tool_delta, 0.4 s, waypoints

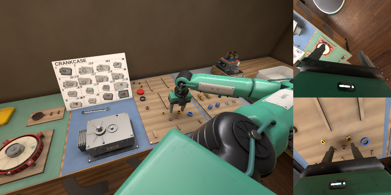R 174 550 497, 0 100 0, 99 0 16, 57. L -518 169 -49, 0 100 0, -66 0 -75, 110. Base. Head -49 42. Camera 598, 0 67 74, 100 0 0

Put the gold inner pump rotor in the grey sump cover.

R509529508499501501500 L499500500 B500500500 E501500
